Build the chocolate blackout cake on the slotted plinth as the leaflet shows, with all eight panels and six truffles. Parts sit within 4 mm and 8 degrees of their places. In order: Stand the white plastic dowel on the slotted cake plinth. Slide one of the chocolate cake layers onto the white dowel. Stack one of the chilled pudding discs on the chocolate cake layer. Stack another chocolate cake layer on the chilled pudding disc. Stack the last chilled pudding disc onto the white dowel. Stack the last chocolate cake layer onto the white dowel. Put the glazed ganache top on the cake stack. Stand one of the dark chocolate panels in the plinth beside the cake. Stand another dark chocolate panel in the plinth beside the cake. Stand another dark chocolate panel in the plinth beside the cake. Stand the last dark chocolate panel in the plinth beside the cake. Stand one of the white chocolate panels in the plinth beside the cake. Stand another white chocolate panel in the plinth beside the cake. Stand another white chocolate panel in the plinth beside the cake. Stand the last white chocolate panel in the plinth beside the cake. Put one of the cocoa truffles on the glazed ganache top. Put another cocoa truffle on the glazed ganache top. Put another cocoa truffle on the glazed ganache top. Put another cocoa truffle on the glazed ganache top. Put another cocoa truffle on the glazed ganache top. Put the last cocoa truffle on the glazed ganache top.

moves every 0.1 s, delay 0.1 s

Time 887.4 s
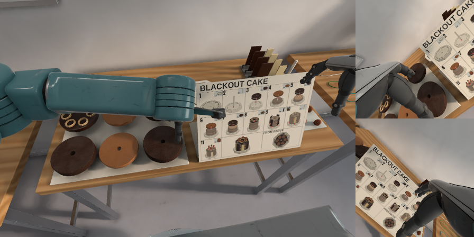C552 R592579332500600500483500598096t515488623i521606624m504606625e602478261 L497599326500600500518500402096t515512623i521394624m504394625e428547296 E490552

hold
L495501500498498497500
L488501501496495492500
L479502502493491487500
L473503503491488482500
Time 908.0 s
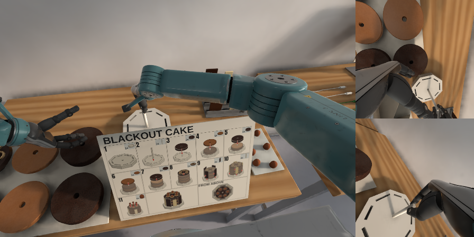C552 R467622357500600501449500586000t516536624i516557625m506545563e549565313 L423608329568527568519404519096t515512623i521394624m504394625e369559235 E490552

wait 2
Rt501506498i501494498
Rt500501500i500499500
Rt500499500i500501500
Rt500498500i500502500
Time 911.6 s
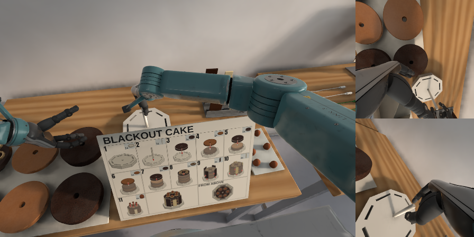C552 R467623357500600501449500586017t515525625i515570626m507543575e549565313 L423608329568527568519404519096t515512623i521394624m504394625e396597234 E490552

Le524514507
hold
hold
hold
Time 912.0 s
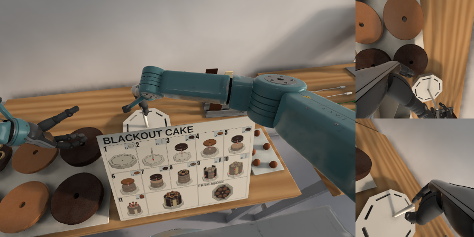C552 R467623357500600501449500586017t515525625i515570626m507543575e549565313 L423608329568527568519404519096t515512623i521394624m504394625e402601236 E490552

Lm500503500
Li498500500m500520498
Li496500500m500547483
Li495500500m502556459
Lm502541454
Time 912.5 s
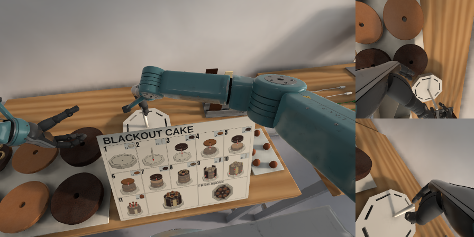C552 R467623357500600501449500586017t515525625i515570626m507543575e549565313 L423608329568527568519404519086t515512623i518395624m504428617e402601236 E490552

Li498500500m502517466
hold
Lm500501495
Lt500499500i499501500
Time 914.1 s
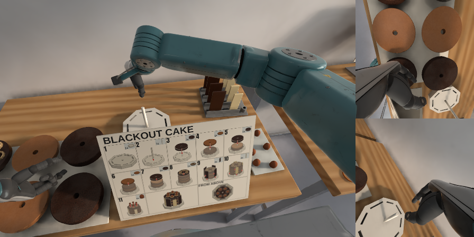C552 R467599357500600501449499586017t515525625i515570626m507543575e551553317 L413622295561527574518404521029t515484624i515425625m506456574e409600195 E490552

L490515463500498500500t501491499i501509499m500501499
L490515463500497500500t499500500i499500500m500501500
L490515463499497500500t499500500i500499500
L490515463499497500500t499502500
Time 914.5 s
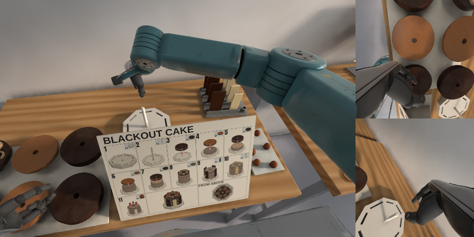C552 R467599357500600501449499586017t515525625i515570626m507543575e551553317 L409628280558527577517404521021t515479624i515429625m506457574e416596180 E490552

L491514466500497500500t500501500
L493514471500497500500
L495514479
L498515487500499500500
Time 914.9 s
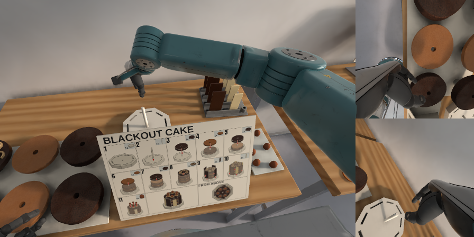C552 R467599357500600501449499586017t515525625i515570626m507543575e551553317 L405634266555528579516404523024t515480624i516426625m506457574e423591172 E490552

L501517496
L504520502
L505519505
L505517506
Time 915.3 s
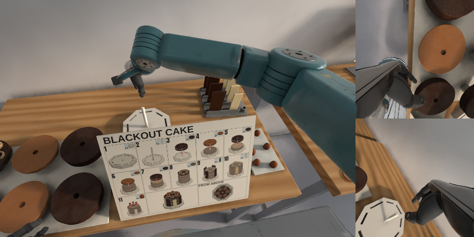C552 R467599357500600501449499586017t515525625i515570626m507543575e551553317 L406642265555527579516404522024t515480624i516426625m506457574e426593173 E490552

L503511505
hold
hold
hold
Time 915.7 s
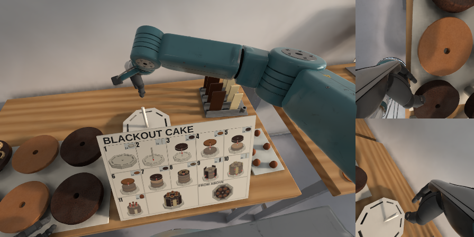C552 R467599357500600501449499586017t515525625i515570626m507543575e551553317 L407645267554527579516404522024t515480624i516426625m506457574e426594175 E490552

L505502506
L510503513
L511502515
L510501514
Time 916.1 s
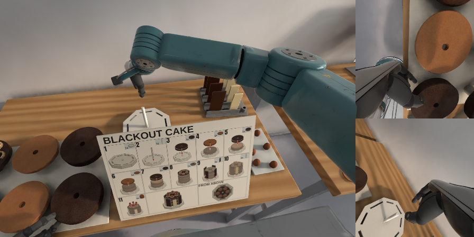C552 R467599357500600501449499586017t515525625i515570626m507543575e551553317 L410646271555527579516404522024t515480624i516426625m506457574e427596177 E490552

L509500513
L508500512
L505500508
hold
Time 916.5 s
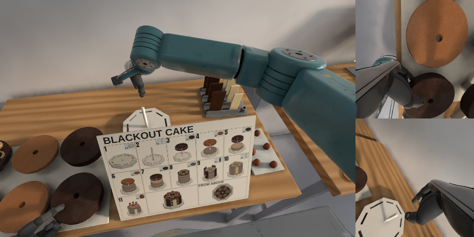C552 R467599357500600501449499586017t515525625i515570626m507543575e551553317 L413646275554527579516404523024t515480624i516426625m506457574e427599180 E490552

hold
Lm500499500
Lt500497500i499502500
L500500500501500499500t500495500i499504500
L500500499503500498500
L499500499504500497500t500496500i500505500
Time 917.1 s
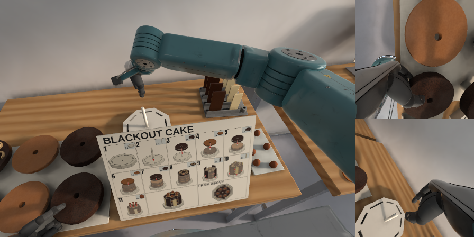C552 R467599357500600501449499586017t515525625i515570626m507543575e551553317 L413646275555525580514403521019t515477624i515429625m506456574e428599180 E490552

L499500499505499497500t500497500i500505500
L499499500505500497500t500497500i500501500
L500499499505500497500t500497500e497497497
L500499500504500497500t500496500i500499500e493495496
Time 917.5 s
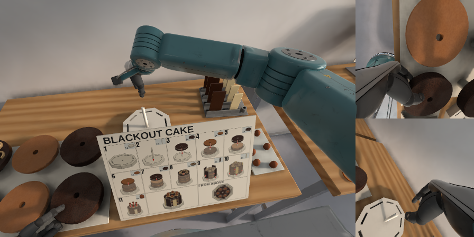C552 R467599357500600501449499586017t515525625i515570626m507543575e551553317 L413646275556518581510402515016t515474624i515430626m506456574e428598179 E490552

L500500499504500497500t500496500
Lt500496500e496498498
Lt500497500
Lt500497500
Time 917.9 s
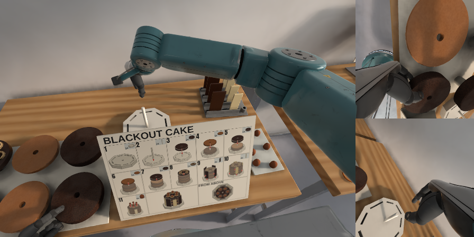C552 R467599357500600501449499586017t515525625i515570626m507543575e551553317 L413645275556512582507401510012t515469624i515428626m506456574e426597178 E490552

Lt500496500
Lt500500499i501505499
Lt500497498i501509498m500500499
Lt501493497i502513497m500500497
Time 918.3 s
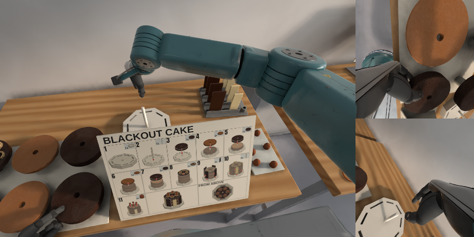C552 R467599357500600501449499586017t515525625i515570626m507543575e551553317 L413645275556513582507401510011t515469624i515430625m506456574e426597178 E490552

Lt501490497
Lm500500497
Lm500500497
Lm500500497
Lm500500497
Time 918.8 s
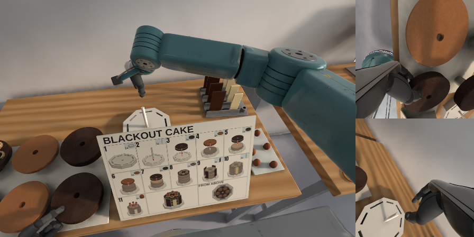C552 R467599357500600501449499586017t515525625i515570626m507543575e551553317 L413645275556513582507401510008t516466623i516431625m506456569e426597178 E490552

L500499500
L500491500501500499500t500493498i500509498m500500497
L500483500
L500478499501500499500
L499477499502500499500t501494499i501508499m500500497
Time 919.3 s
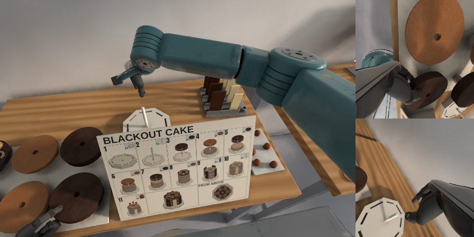C552 R467599357500600501449499586017t515525625i515570626m507543575e551553317 L413641275556512582506401510007t515466623i515432625m506456566e425595176 E490552

L499477500
L500477500502500499500t501493498m500499498
L500478499502500498500m500499499
L500480499
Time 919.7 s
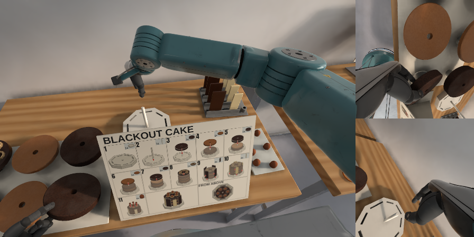C552 R467599357500600501449499586017t515525625i515570626m507543575e551553317 L413631275556509582505400508009t516467624i515431625m506455563e424593174 E490552

L500488500
hold
L500499500
hold
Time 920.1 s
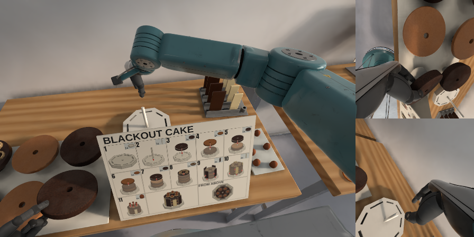C552 R467599357500600501449499586017t515525625i515570626m507543575e551553317 L413627275556508582504400507009t516467624i515431625m506455563e424593173 E490552

R500498500 L500498501501501499500
R500487500 L498490504501503499500
R500475500 L495479507501506500500
R500470500 L492468511501509500500
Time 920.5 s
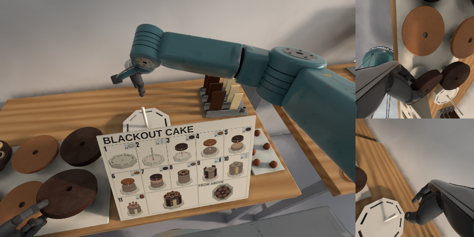C552 R467595357500600501449499586017t515525625i515570626m507543575e551551317 L412624276559507581504400506009t516467624i515431625m506455563e419592174 E490552

R500473500 L490463513501510500500
R500484500 L492467512500509500500
L494476509500507499500
L497487505501504499500
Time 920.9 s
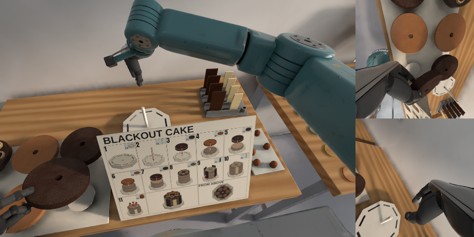C552 R467586357500600501449499586017t515525625i515570626m507543575e551547318 L409610280569508572505400506009t516467624i515431625m506455563e406590180 E490552

hold
L500498500
L500499500
B500501499
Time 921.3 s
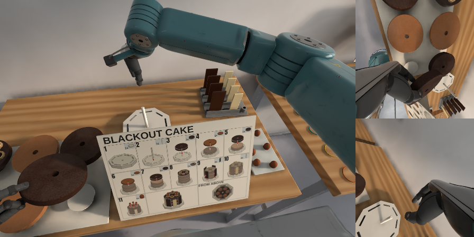C552 R467586357500600501449499586017t515525625i515570626m507543575e551547318 L408608281570507571505400505009t516467624i515431625m506455563e405590181 E490552

B501505491
B502511475
R499500500 B504518458
Lt499493498 B505525445
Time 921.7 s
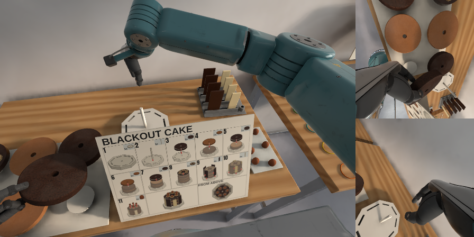C552 R467586357500600501449499586017t515525625i515570626m507543575e551547317 L408608281570507571505400505009t516467624i515431625m506455563e402590183 E490552

B506529437
B507530435
B507528437
B506525444
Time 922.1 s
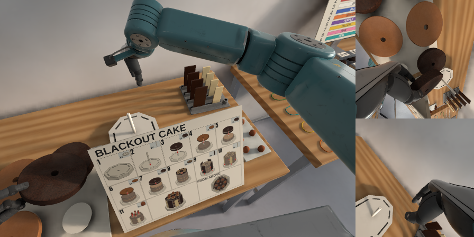C552 R467586357500600501449499586017t515525625i515570626m507543575e551547318 L409608281570507571505400505009t515467624i515431625m506455563e405590181 E490552

B504519457
B502512473
hold
hold
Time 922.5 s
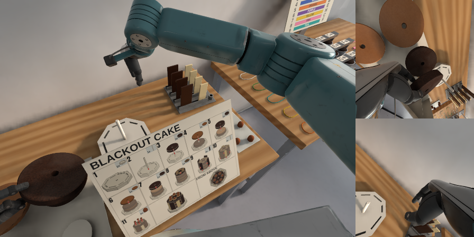C552 R467586357500600501449499586017t515525625i515570626m507543575e551547318 L409608281570507571505400505009t515467624i515431625m506455563e405590181 E490552

hold
hold
hold
E503500
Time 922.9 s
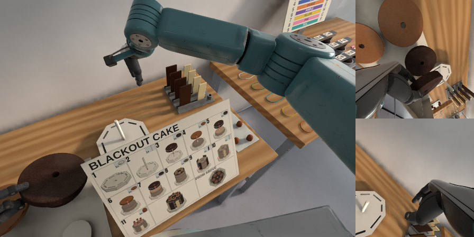C552 R467586357500600501449499586017t515525625i515570626m507543575e551547318 L409608281570507571505400505009t515467624i515431625m506455563e405590181 E490552

E518500
E546500
E580500
E611500
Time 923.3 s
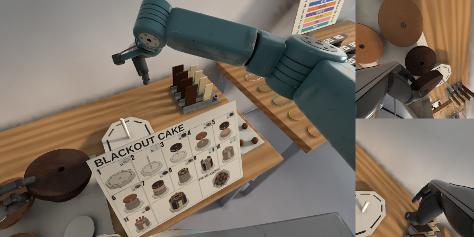C552 R481586360500600501459499591017t515525625i515570626m507543575e560547311 L415608290578507563505400504009t515467624i515431625m506455563e400590192 E496552

E633500
E642500
E638500
E621500
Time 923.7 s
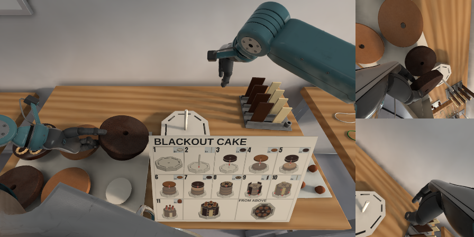C552 R553586350500600501514499599017t515525625i515570626m507543575e593547267 L459608327599507512507400501009t515467624i515431625m506455563e394590251 E528552

E593500
E557500
hold
hold
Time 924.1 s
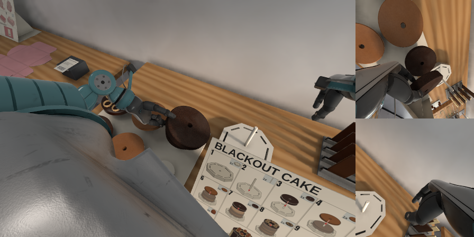C552 R595586320501600501551499586017t515525625i515570626m507543575e600547228 L499608335596507472507400498009t515467624i515431625m506455563e410590290 E551552

hold
hold
hold
hold
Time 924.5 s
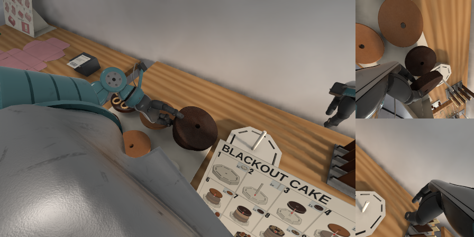C552 R596586319501600501552499585017t515525625i515570626m507543575e600547227 L500608335596507471507400498009t515467624i515431625m506455563e411590291 E552552

L512498502500503499500
L525496504500506499500
L538494506500509499500
L546494508499511499500
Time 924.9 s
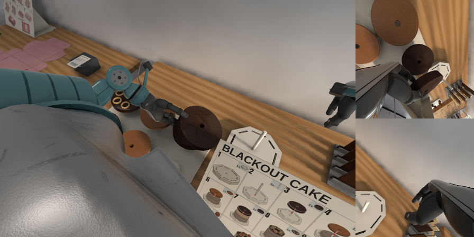C552 R596586319501600501552499585017t515525625i515570626m507543575e600547227 L507607335594506466506400498009t515467624i515431625m506455563e415591301 E552552

L551493508499512499500t501493498
L552492508500513499500
L552492508500513498500e550502542
L552492509499513498500e556502535
